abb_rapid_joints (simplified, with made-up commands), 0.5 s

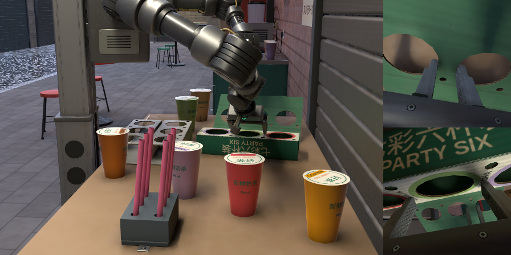R joints 62 41 -101 112 -21 -19 66, 459 -72 84, 24 68 -69, -94 34 0, 98. L joints 91 12 -127 99 -66 -10 66, 495 194 80, 9 22 -97, 94 -34 1, 28. Torso joints 780. Base. Camera 144 -1583 469, 8 97 -24, 100 -8 0
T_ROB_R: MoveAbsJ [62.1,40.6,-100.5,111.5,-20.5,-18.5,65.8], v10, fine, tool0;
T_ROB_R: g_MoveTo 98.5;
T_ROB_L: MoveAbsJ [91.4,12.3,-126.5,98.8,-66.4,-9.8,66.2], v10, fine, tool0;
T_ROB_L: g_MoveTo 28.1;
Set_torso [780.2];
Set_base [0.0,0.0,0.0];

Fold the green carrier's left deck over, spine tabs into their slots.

T_ROB_R: MoveAbsJ [61.6,39.9,-101.0,110.4,-20.8,-18.9,65.5], v20, fine, tool0;
T_ROB_L: MoveAbsJ [90.6,13.4,-125.8,98.0,-66.2,-10.2,64.6], v10, fine, tool0;
T_ROB_L: g_MoveTo 19.7;
Set_torso [781.8];
